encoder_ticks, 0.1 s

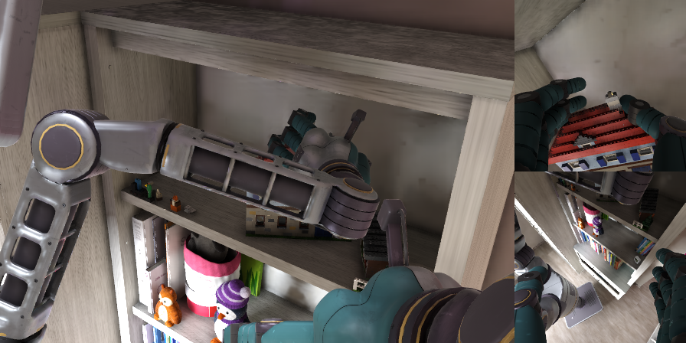R joints -60 -37 -32 97 -6 86 53, 389 -254 222, 30 69 -66, 89 -45 -7, 202, tips 0 -119 232, 37 116 235, 0 116 235, -37 116 235. L joints -33 25 6 92 78 -100 -7, 749 191 241, 56 83 -7, 75 -54 -38, 62, tips 0 52 231, 37 -38 232, 0 -39 232, -37 -76 235. Torso joints 495. Camera 51 -554 639, 53 74 -43, 82 -57 3
1362,1628,1683,3154,1985,3027,2648,202,0,-119,232,37,116,235,0,116,235,-37,116,235,1676,2336,2119,3098,2937,911,1965,62,0,52,231,37,-38,232,0,-39,232,-37,-76,235,495

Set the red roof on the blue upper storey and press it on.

1363,1628,1684,3154,1985,3027,2649,202,0,-119,232,37,116,235,0,116,235,-37,116,235,1675,2331,2119,3101,2937,912,1960,47,0,31,226,37,-39,232,0,-39,232,-37,-43,232,495
